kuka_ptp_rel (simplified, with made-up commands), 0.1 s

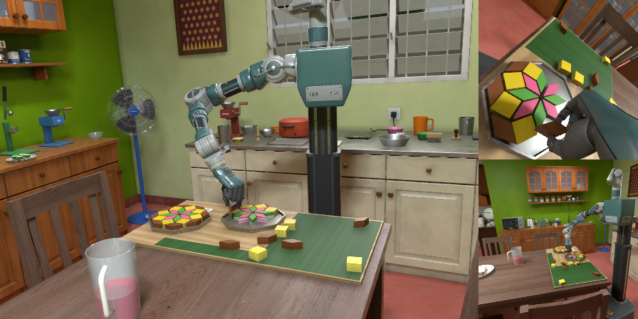R joints 8 73 -39 105 90 -50 -61, 366 -293 832, -4 -14 -99, 27 95 -14, 10, tips 15 29 124, 15 65 126, 6 43 71, -10 40 63, -22 39 57. Torso joints 781. Base. Camera 1658 109 1302, -94 -27 -22, -26 96 -6

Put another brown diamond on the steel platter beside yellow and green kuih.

PTP_REL {A1 -0.13, A2 0.23, A3 -0.03, A4 -0.35, A5 0.20, A6 -0.21, A7 -1.17}
GRIP(0.0)
